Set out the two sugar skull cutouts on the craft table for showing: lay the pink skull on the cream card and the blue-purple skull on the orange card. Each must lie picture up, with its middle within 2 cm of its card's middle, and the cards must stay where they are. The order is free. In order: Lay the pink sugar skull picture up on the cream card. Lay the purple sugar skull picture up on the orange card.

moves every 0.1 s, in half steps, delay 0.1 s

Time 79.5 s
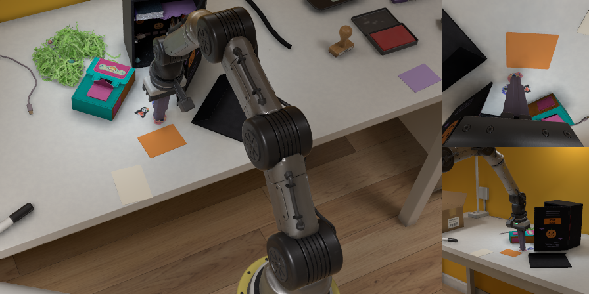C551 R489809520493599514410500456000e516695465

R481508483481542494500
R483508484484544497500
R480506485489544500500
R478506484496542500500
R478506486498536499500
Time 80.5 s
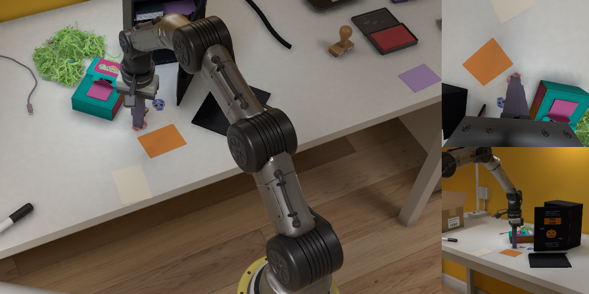C551 R478809514500600500402500521000e508701466

R476506485500518500500
R475508483500518500500
R477508477500520500500
R479508472498520499500
R484508467498520499500
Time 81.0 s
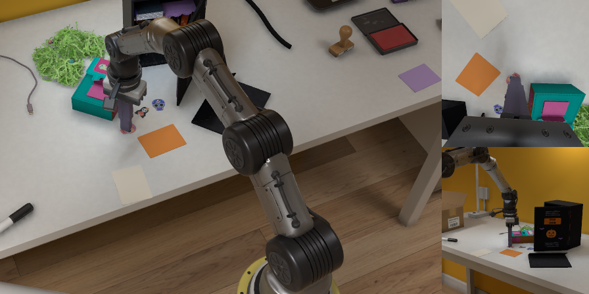C551 R472809511500600501407500538000e504701463

R488508467499520502500
R491508466499520502500
R492508464498520499500
R492508464498520499500
R491508466498520499500
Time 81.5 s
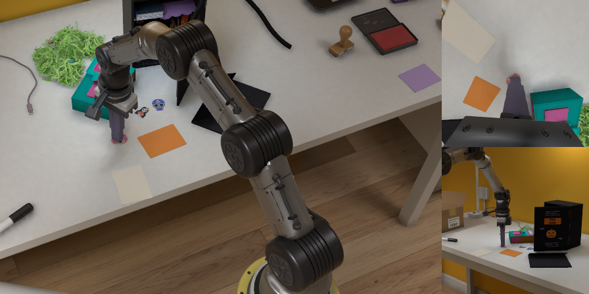C551 R468809503500600501416500555000e501698459

R491508466498520499500
R489508465498520499500
R486508466500520500500
R486508468500520500500
R485508470498520499500
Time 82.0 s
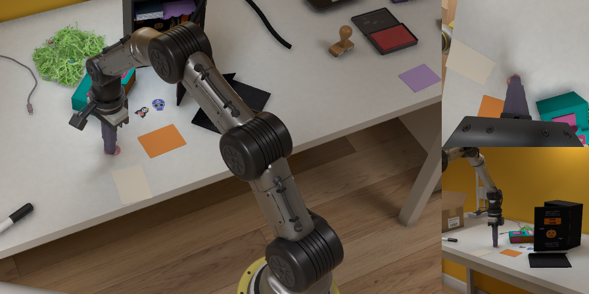C551 R465809495500600501428499570000e499696455

R482508471498520499500
R483508469498520499500
R484508467500522500500
R488508467500522500500
R490508467498520499500
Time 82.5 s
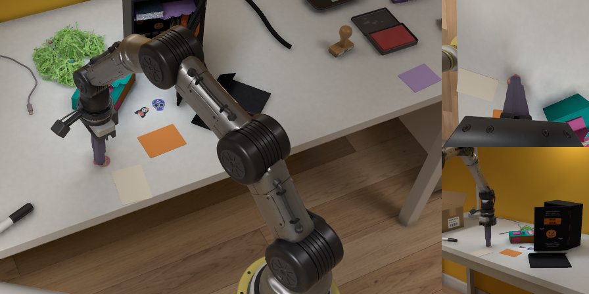C551 R460809487500600501445499584000e495694450

R497508466498522499500
R502508464498526499500
R505508463498528499500
R509508465500528500500
R510508465500530500500
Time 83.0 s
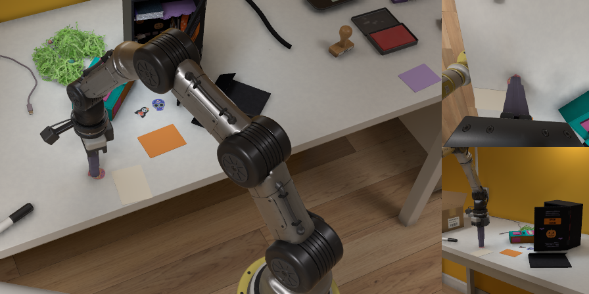C551 R459809478500600501466499594000e494691445

R511508463498532499500
R511508463498534499500
R510508465498536499500
R511508463498538499500
R509508465498540499500
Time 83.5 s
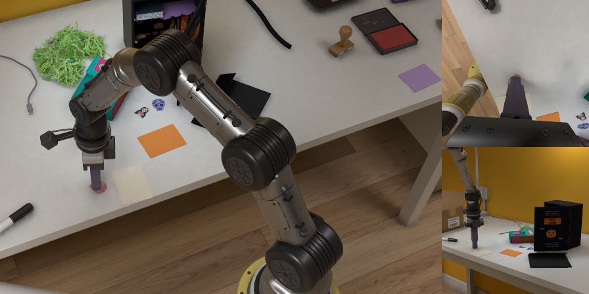C551 R461809471500600501494499600000e495688442

R509508465498540499500
R510508465498538499500
R512506466498532499500
R514506467498524499500
R514506473500514500500
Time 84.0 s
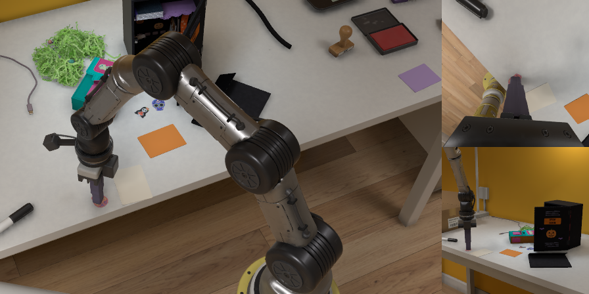C551 R463809463500600500528500596000e495686438

R511506479500508500500
hold
hold
R504506495499500497500
hold
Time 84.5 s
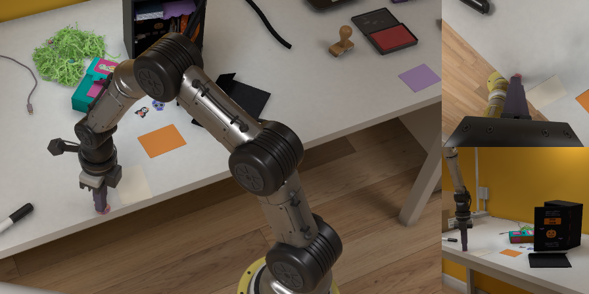C551 R464809459499600501536500593000e495684436

R503506497498500499500
hold
hold
hold
Re491498507
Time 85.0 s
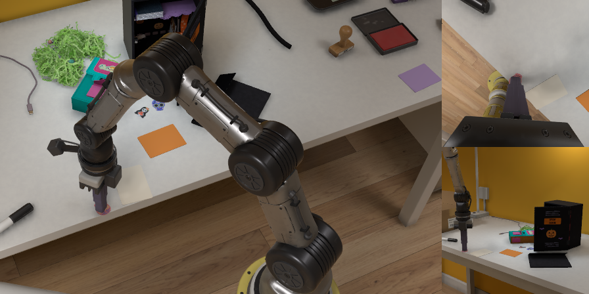C551 R464809459500600500536500593000e495684436

hold
Re487496510
hold
Re490498509
hold
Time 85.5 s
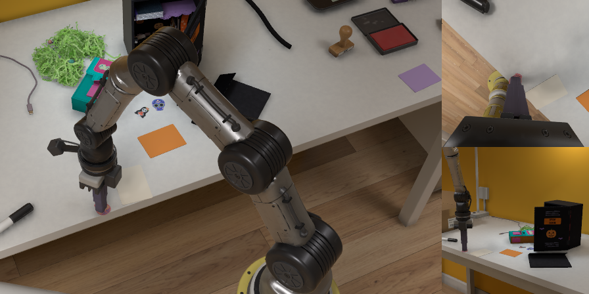C551 R464809459500600500536500593000e493683437

hold
Re491500507
hold
R504506495500506500500
R506506492500514500500
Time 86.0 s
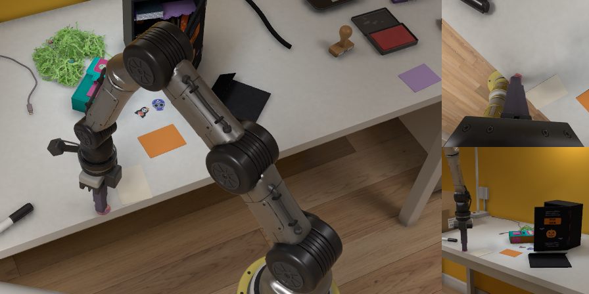C551 R464809459500600500536500593000e492682438

R507506490498520499500
R509506489498522499500
R508502491498514499500
R504498495498504499540
R501494498500484500500
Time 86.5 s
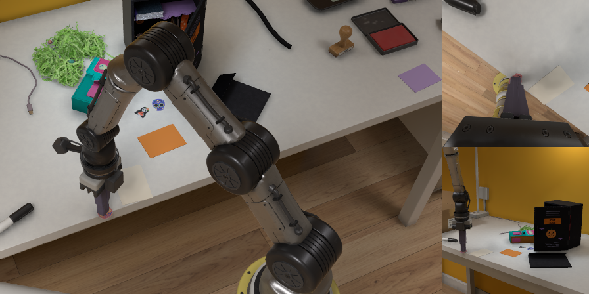C551 R466809457500600500550500587000e492681438

R500492500500456500500
R501494498501432498500
R502494496500418500500
R502496496500412500500
R502496496500410500500
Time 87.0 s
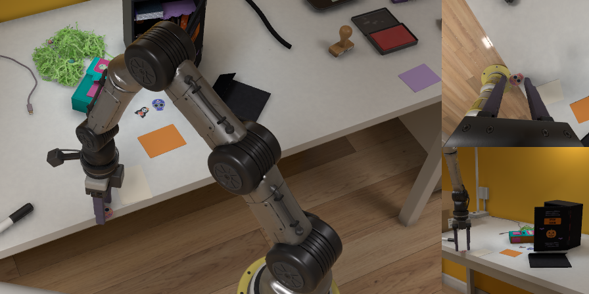C551 R466808456500600500505500600040e493680437

R502496496500408500500
R502498496500408500500
R502500496500408500500
R502500496500408500500
R504502495500410500500
